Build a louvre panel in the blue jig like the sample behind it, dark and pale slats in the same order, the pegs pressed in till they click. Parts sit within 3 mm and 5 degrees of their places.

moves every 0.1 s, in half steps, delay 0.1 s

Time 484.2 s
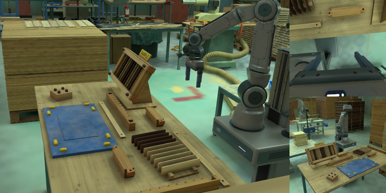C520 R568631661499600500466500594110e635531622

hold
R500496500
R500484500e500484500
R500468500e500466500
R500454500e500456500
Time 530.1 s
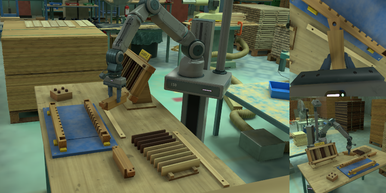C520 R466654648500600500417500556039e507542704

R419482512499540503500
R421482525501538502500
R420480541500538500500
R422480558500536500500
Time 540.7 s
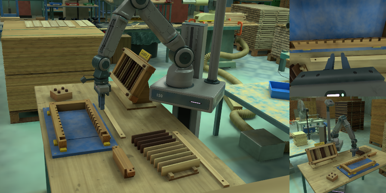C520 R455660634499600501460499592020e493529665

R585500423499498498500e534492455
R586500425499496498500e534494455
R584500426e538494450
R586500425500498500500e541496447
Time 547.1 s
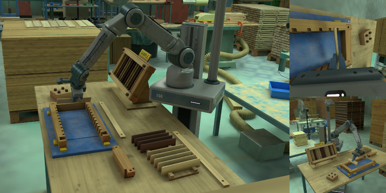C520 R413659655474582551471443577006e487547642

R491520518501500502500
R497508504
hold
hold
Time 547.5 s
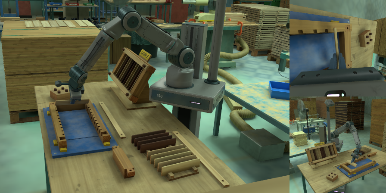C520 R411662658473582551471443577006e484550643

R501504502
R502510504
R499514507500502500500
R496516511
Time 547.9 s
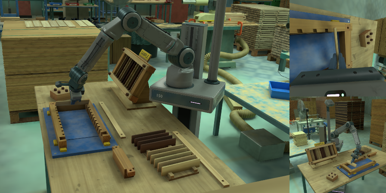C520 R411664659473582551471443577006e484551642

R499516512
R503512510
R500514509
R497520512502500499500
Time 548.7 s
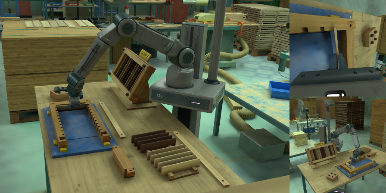C520 R409673665478582553471442577006e479558643

R496516511
R500506504
hold
hold
R500502500500500500514
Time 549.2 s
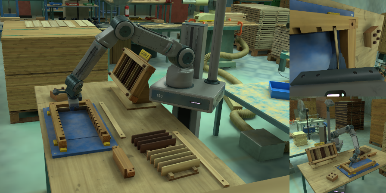C520 R408675666480582554472443577006e476561645

hold
hold
hold
R502488495
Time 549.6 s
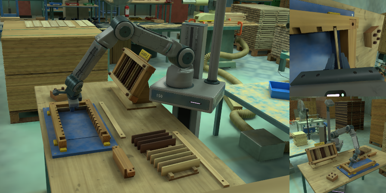C520 R408676667480582554472443577020e476562645

R506472484
R514456469
R524446457
R542448449495498498500
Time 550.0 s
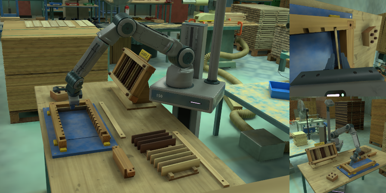C520 R410669662480582553472443577020e479558644

R565464442489498496500
R585480441487498495500e543444497
R595492440486498494500e541450498
R599496443486498494500e541454498
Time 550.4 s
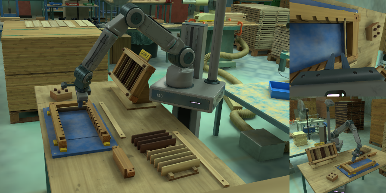C520 R424662650481586547469450581020e487546642

R599498443485496492500
R599498443485496492500
R598500441483498493500
R597500444483498493500
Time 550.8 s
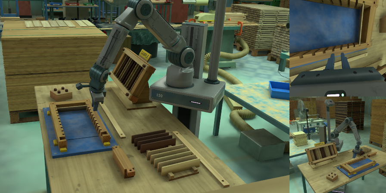C520 R446662638484592537465460585020e496537642

R599498443485498492500
R599498443485496492500
R598498441483496493500
R597498444485498492500
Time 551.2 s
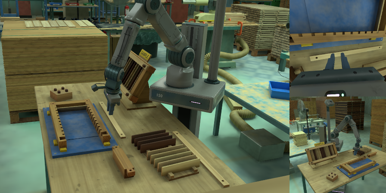C520 R466662626488596525461472588020e505531641

R597498444485498492500
R598498441485498492500e530484501
R601498442485496492500e529486499
R599498443485496492500e529488495
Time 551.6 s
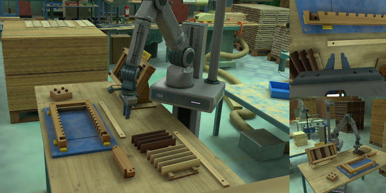C520 R487662614493599514458484589020e513527640

R598498441483498493500e530490492
R590504447486498494500
R577518458488498493500
R556534468491498495500
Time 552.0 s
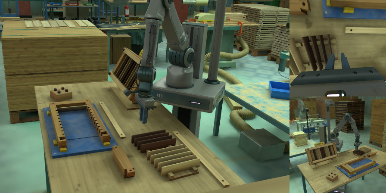C520 R507662602498600504455496589020e519525638

R529544482
R511536495499498498500
R502518499499500498500
hold
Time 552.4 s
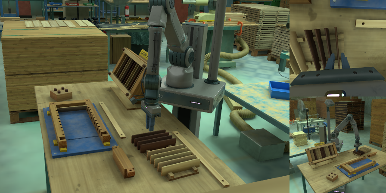C520 R513670599500600501454499589020e520529631

hold
hold
R498514501
R498530501498500501500
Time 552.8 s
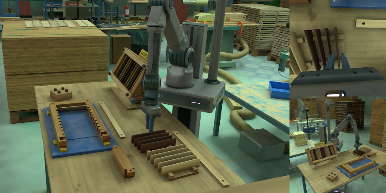C520 R513670599500600500455500589020e520530631

R499538498
R499534498497500499500
R498522501
hold
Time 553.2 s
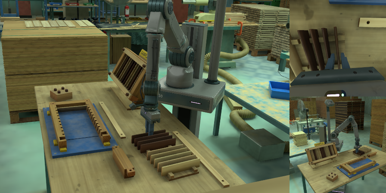C520 R513677599500600499455501589020e519535625

hold
hold
hold
R500500500500500500480
hold
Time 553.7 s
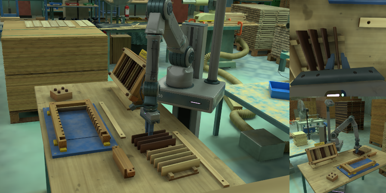C520 R513678599500600499455501589020e518535625

hold
hold
R500496500
R500480500
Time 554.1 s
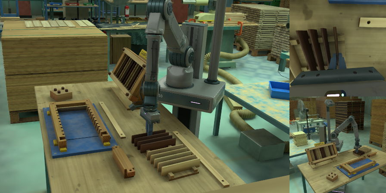C520 R513678599500600499455501589006e518535625

R500460500
R498444501
R496436502
R480436510504500503500
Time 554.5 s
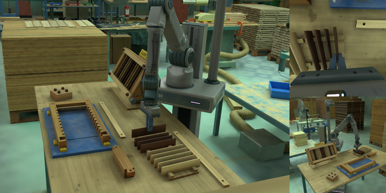C520 R512669599500600499455501589006e519530631

R460444519506500504500
R433464532512502505500
R412484543515502508500
R400494546516502510500e471506510
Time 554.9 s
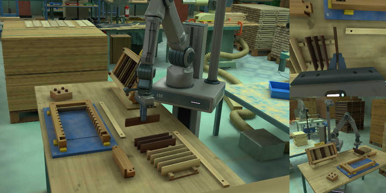C520 R502659604497600504456494589006e520523640

R399496549516502510500e468510507
R397496550516502510500e470514503
R399498549518502509500e472516498
R399498549518502509500e471518496
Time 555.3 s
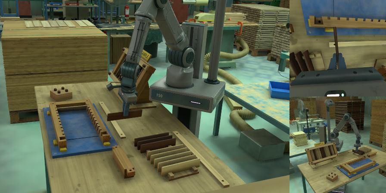C520 R481658614490598516458481589006e514525642

R399496549517502512500e471520496
R400496551517504512500e471522496
R399496549516504510500
R399496549516502510500
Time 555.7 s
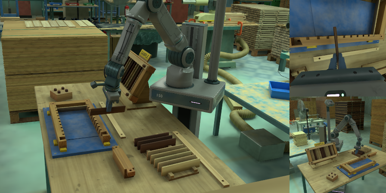C520 R459657625484594528462467586006e507529642

R397496550516502510500
R399496549516502510500
R399496549518502509500
R401496548518502509500
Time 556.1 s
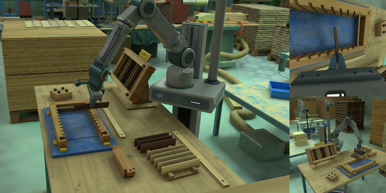C520 R438656635478589540466455582006e500536640

R405498546516502510500
R416510547513502509500
R433522546510502506500
R457530539506500504500e467534505
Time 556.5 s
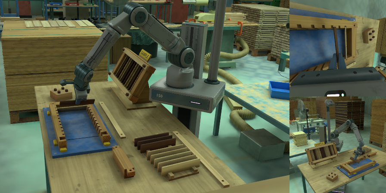C520 R419657645474583550470444577006e491545639

R476530529
R492520515
hold
hold
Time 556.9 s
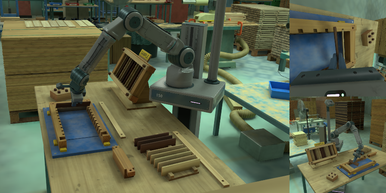C520 R414662650473582551471443576006e486550640

hold
R499504503
R497510504498502501500
R497514508
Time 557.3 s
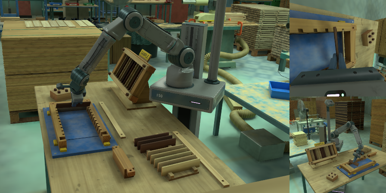C520 R414663650473582551471443577006e486550640

R496516511
R499514512
R503512510
R501514511
